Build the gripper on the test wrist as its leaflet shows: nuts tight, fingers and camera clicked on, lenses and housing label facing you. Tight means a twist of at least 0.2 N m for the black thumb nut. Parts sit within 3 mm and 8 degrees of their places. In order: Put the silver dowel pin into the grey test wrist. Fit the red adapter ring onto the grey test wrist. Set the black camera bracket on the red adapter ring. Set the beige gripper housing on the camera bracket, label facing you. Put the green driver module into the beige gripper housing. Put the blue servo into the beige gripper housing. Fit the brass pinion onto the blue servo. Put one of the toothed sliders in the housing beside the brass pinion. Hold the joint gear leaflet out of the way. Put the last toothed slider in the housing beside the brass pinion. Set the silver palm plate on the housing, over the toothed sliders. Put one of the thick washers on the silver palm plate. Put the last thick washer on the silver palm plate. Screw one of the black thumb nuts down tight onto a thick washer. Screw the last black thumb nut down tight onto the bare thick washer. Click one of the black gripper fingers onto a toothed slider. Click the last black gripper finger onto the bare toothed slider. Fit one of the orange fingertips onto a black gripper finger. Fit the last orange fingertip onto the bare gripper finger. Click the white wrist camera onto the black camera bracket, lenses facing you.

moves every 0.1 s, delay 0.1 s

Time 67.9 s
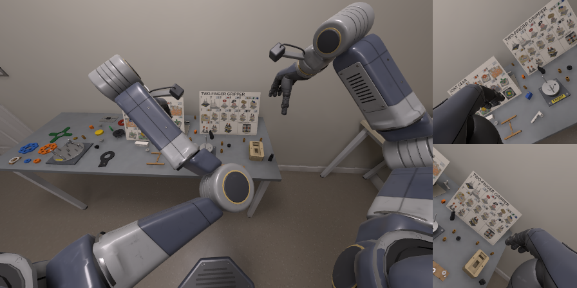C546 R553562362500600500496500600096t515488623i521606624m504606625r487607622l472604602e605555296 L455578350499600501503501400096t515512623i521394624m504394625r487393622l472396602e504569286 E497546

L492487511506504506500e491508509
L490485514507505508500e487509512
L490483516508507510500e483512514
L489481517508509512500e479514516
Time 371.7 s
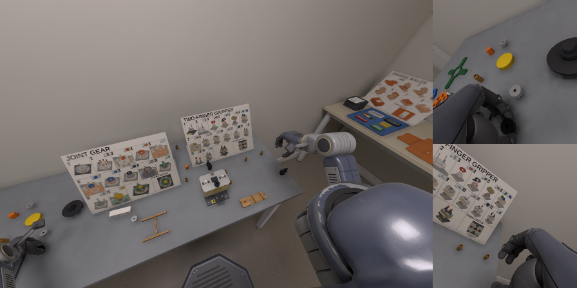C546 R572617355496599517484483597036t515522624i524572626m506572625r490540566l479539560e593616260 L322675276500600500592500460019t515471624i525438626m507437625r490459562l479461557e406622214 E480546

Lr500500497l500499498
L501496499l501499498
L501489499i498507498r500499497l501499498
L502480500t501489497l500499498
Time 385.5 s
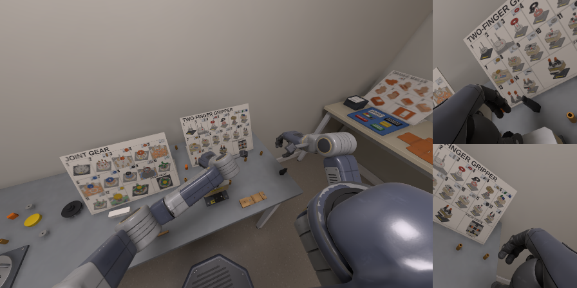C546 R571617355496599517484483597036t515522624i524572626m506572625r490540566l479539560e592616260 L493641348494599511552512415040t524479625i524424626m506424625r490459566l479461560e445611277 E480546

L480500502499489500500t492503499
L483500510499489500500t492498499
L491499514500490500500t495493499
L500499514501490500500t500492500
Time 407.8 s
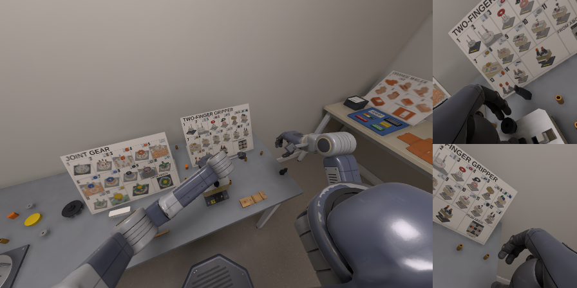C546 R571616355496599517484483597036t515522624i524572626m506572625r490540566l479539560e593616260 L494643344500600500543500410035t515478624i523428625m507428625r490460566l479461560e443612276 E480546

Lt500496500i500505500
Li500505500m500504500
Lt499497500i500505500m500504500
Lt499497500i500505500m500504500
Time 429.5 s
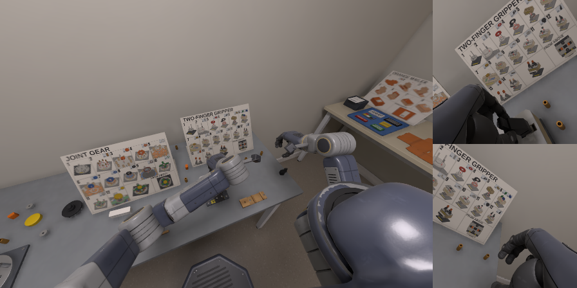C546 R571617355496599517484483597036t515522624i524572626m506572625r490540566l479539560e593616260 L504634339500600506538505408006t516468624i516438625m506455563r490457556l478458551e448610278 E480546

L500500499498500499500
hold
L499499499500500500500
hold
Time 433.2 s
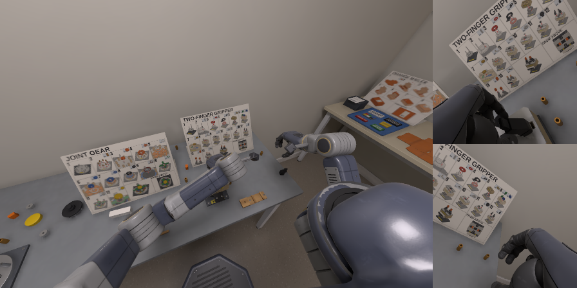C546 R571617355496599517484483597036t515522624i524572626m506572625r490540566l479539560e593616260 L504636339501600502538502408014t515474624i515432625m507457572r490460562l479461559e448610278 E480546

Rt500499500i499501500m500499500 Lm500500502r500500502
Rt500492501i498510501m500490494 Lr500500502
Rt500480501i496522501m499475477 Lr500500502
Rt501472500i494528499m500475462
Rt500474498i494523497m500484462
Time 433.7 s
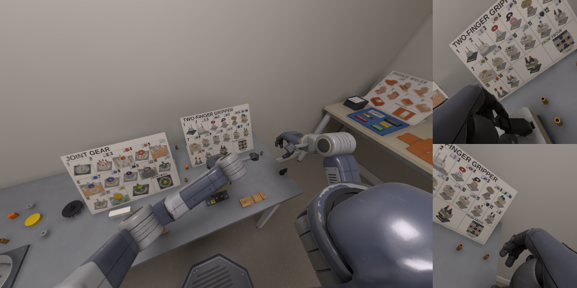C546 R571617355496599517484483597042t515514625i522582627m506560618r490540566l479539560e593616260 L504636339501600502538502408014t515474624i515432625m507457574r490460565l479460559e448610278 E480546

Ri498513497m501495472
Rt500493498i497505498m501500487
Rm500499494 Ll500501500
hold
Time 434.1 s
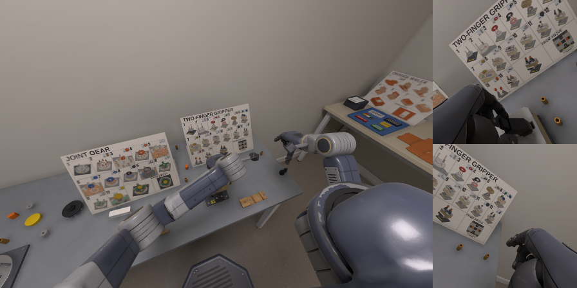C546 R571617355496599517484483597071t515489623i517605624m506544577r490540566l479539560e593616260 L504636339501600502538502408014t515474624i515432625m507457574r490460566l479460559e448610278 E480546

R500501499500503500500t500513502i499492502 L500495499
R503504500499508500500t500516502i500488502e488511504 L500488499
R505509501499514500500t500514501i500488501e476518508 L498478498
R508513502498520500500t500509500i500488500e469521508 L495469497
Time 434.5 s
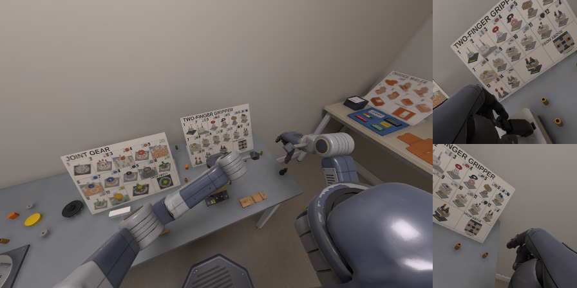C546 R572618355497599516489483598058t515498625i515599625m506543575r490540566l479539560e590618261 L504633340501600502538502408014t515474624i515432625m507457574r490460566l478461559e448609279 E480546

R510515502498525500500t500509500i500489500e467519509 L484471492
R511517502497527500500t500511500i500488500e474514508 L468483485501499501500
R512517503497528501500t500510500i500489500e484508508 L456493480
R512517503498528501500t500509500i500489500e491504508 L452496478501499501500
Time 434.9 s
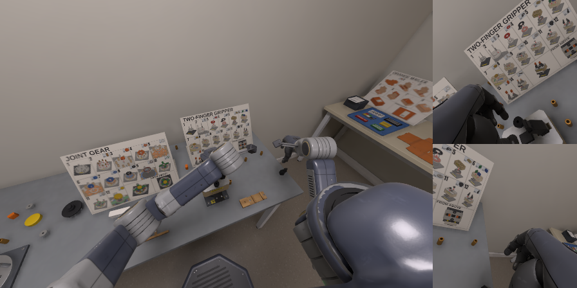C546 R577625356501599513524487596038t515510625i515584626m506543575r490540566l479539560e577626264 L497623336500600503539503408014t515474624i515432625m507457574r490460566l478461559e444608280 E480546

R512517503498527500500t500508500i500495500e495501509 L452498478501498501500
R513518503497527501500t500507500i500495500e497499512 L453498478501498501500
R513518503498528501500t500503499i500493499m500500499e499498515 L453498478501499501500
R512517503498528501500t501516496i502478495m500500497r500501498l500500498 L452498479501499501500e473514470
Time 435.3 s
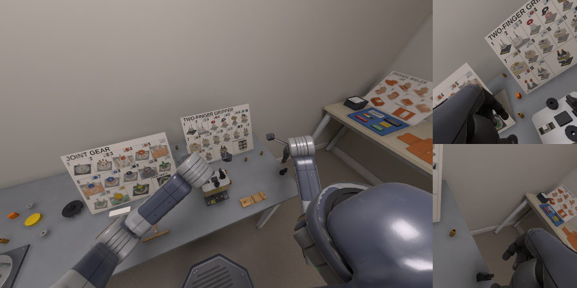C546 R583633358504600508562492578023t515520625i515575626m506543574r490540566l479539560e575627268 L476621327500600505541505409014t515474624i515432625m507457574r490460566l478461559e431616270 E480546

R512516503499527502500t500505499i500495499m500501500r500501500l501500500 L452498479501499501500e476513468
R513516504499527502500t501514497i501490498m500501498r500501498l500500498 L453498478501498501500e481513464
R512517503499527502500t500493502i499511503m500500502r500500501l500500501 L453498478501498502500e486513462
R513517503499528502500i499508502 L453498478e491512460
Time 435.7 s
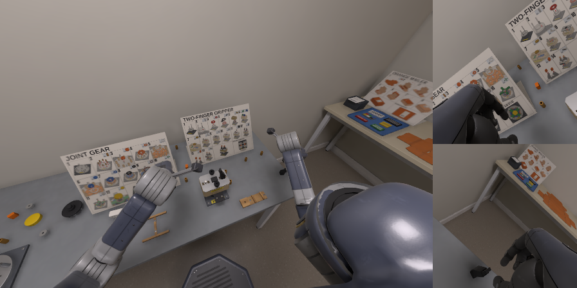C546 R589641360503600503589496546008t516530623i516563624m506544573r490541565l479539559e575625276 L455620319499600507542507410014t515474624i515432625m507457574r490460566l478461559e420622255 E480546

R512518503499527502500t499490502m500500502 L453498478501499501500e496512459
R511519503499524502500 L453498479501499501500
R508520501499518502500 L453498479501498501500
R504519500500510501500 L453498478501498501500
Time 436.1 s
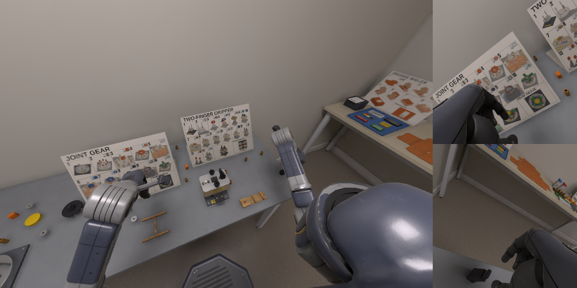C546 R594649362501600501600499507019t515523625i515570626m506543574r490540566l478539560e575623284 L434620310497600509543509410014t515474624i515432625m507457574r490460566l478461559e419628236 E480546

R502513499500504500500 L453498478501499501500
R501505499 L452497478502499502500
L452497479502498502500e509503483
R499499499 L453498479e502500487
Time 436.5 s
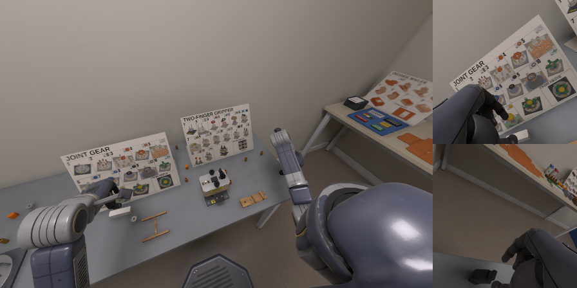C546 R595655362500600500600500497019t515523625i515570626m506544574r490541566l478539560e574623286 L413619301495599511545512412014t515474624i515432625m507457574r490460566l478461559e426631224 E480546

L452498479501499501500e498499490
L452498478501498501500e495498491
L453498478501498501500e490497492
L454498478501499501500e487496492
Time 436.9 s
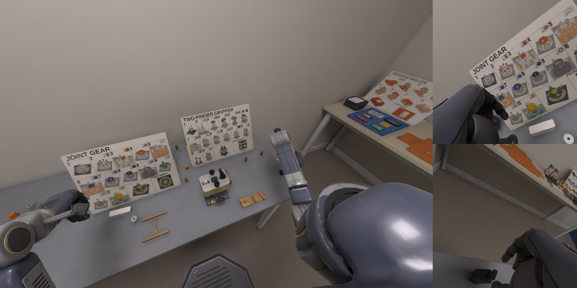C546 R595656362500600500600500498019t515523625i515570626m506544574r490541566l478539560e574623286 L392618292494599513547514413014t515474624i515432625m507457574r490460566l478461559e426631219 E480546

L455498479502499501500e486495492
L456498480502498501500e485494492
L464498483
L475498488
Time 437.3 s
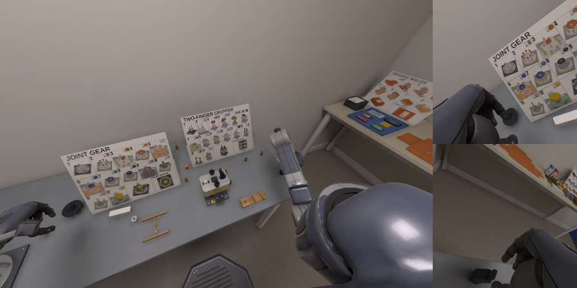C546 R595655362500600500600500498019t515523625i515570626m506544574r490541566l478539560e574623286 L372617283493599515548516414014t515474624i515432625m507457574r490460566l478461559e420629215 E480546

L486499493
L494499497
L499499499500499501500
hold
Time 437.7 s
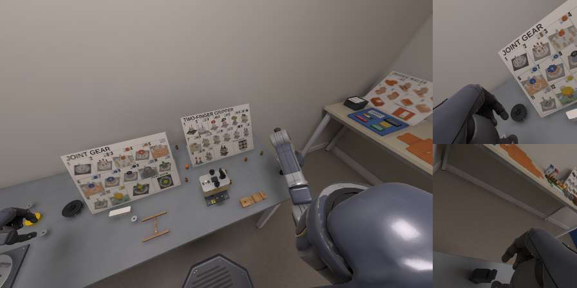C546 R595655362500600500600500498019t515523625i515570626m506544574r490541566l478539560e574623286 L364617280492599515549517414014t515474624i515432625m507457574r490460566l478461559e416627214 E480546

L501500499
R500503500
R500509500500499500500
R499513500
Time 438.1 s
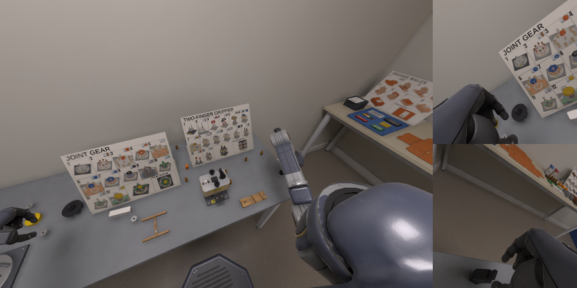C546 R595656362500600500600500498019t515523625i515570626m506544574r490541566l478539560e574623286 L364616280491599515549517415014t515474624i515432625m507457574r490460566l478461559e416627214 E480546

R500513500
R500513499
R500512499
R500512499
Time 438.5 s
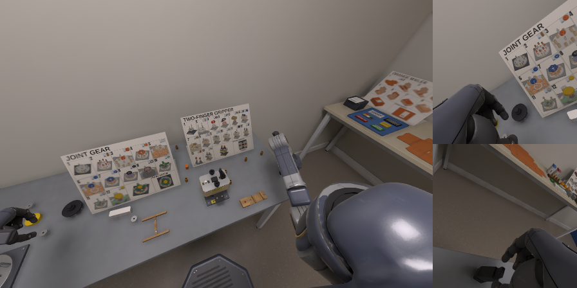C546 R595662362500600500600500498019t515523625i515570626m506544574r490541566l478539560e573624285 L364616280491599515549517415014t515474624i515432625m507457574r490460566l478461559e416627214 E480546

R500511499
R500507499
R500503499
hold
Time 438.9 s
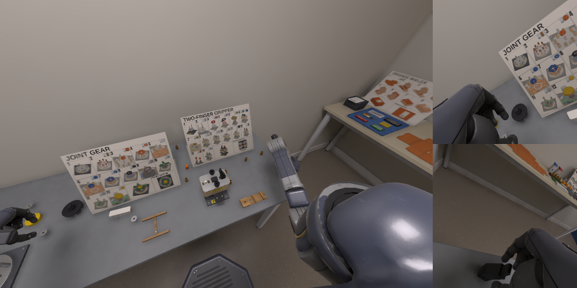C546 R595666362500600500600500499019t515523625i515570626m506544574r490541566l478539560e572624284 L364617280491599515549517415014t515474624i515432625m507457574r490460566l478461559e416627214 E480546

hold
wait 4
R500498499
hold
hold
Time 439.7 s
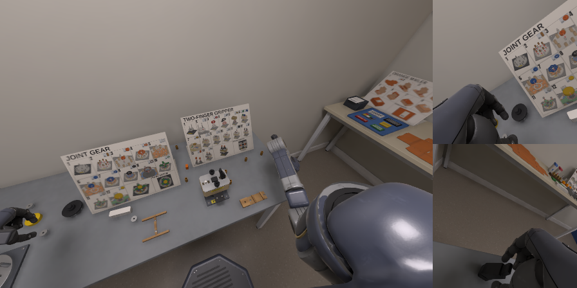C546 R595666362500600500600500499019t515523625i515570626m506544574r490541566l478539560e572624284 L364617280491599515549517415014t515474624i515432625m507457574r490460566l478461559e416627214 E480546

hold
Rt500507500i500494500
hold
Ri500494500
Rt500505500i500494500
Rt500504500i500494500
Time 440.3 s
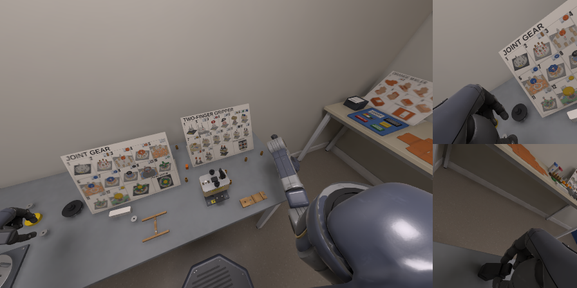C546 R595666362500600500600500499010t515529625i515565626m506544574r490541566l478539560e572624284 L364617280491599515549517415014t515474624i515432625m507457574r490460566l478461559e416627214 E480546

Rt500505500i501493500
Rt500504498i501495498
Rt501510496i502489496m500500497r500500498l501500498
Rt501516494i502484494r500500497
